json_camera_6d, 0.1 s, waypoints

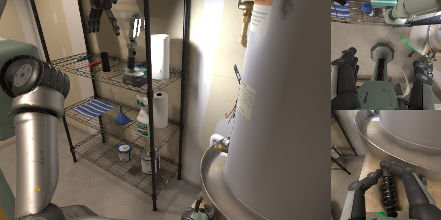R 152 385 800, 52 12 85, 84 13 -53, 19, tips 0 -17 144, 23 -4 141, 0 20 147, -23 85 142. L -264 -349 937, 0 88 48, 83 27 -49, 126, tips 0 76 145, 23 -74 147, 0 -74 147, -23 -74 147. Camera 1355, 0 -88 -48
{"right": {"position": [0.152, 0.385, 0.800], "rotation": [0.169, -0.985, 0.031, 0.838, 0.127, -0.530], "gripper": 0.019, "thumb": [0.000, -0.017, 0.144], "index": [0.023, -0.004, 0.141], "middle": [0.000, 0.020, 0.147], "ring": [-0.023, 0.085, 0.142]}, "left": {"position": [-0.264, -0.349, 0.937], "rotation": [0.555, -0.399, 0.730, 0.832, 0.266, -0.487], "gripper": 0.126, "thumb": [0.000, 0.076, 0.145], "index": [0.023, -0.074, 0.147], "middle": [0.000, -0.074, 0.147], "ring": [-0.023, -0.074, 0.147]}}

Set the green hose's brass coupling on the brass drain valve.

{"right": {"position": [0.152, 0.374, 0.794], "rotation": [0.167, -0.985, 0.031, 0.839, 0.126, -0.529], "gripper": 0.005, "thumb": [0.000, -0.007, 0.141], "index": [0.023, -0.003, 0.142], "middle": [0.000, 0.005, 0.141], "ring": [-0.023, 0.085, 0.142]}, "left": {"position": [-0.264, -0.350, 0.937], "rotation": [0.554, -0.400, 0.730, 0.832, 0.265, -0.487], "gripper": 0.126, "thumb": [0.000, 0.076, 0.145], "index": [0.023, -0.074, 0.147], "middle": [0.000, -0.074, 0.147], "ring": [-0.023, -0.074, 0.147]}}
